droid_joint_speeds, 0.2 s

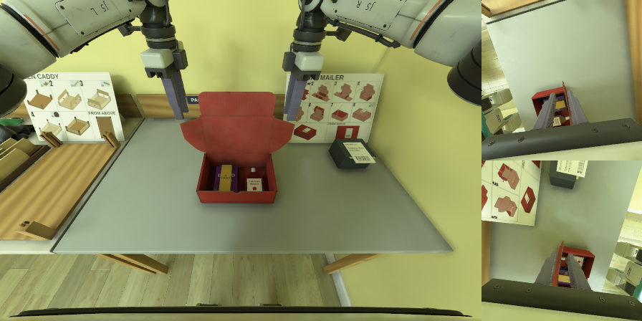R joints 108 15 -102 49 -71 98 -59, 590 -152 257, -3 0 -100, -100 -4 3, 30. L joints 104 20 -89 54 -82 104 -61, 584 179 265, -2 1 -100, 99 -10 -3, 30. Torso joints 360. Base. Head 0 48. Camera 149 0 527, 67 0 -74, 0 -100 0

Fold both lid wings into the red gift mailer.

[0.01, 0.01, 0.00, 0.03, 0.00, 0.00, 0.02, 0.77, -0.06, -0.11, 0.00, -0.24, 0.00, -0.05, 0.00, 0.77, 0.000, 0.000, 0.000, 0.00, 0.00, 0.00]
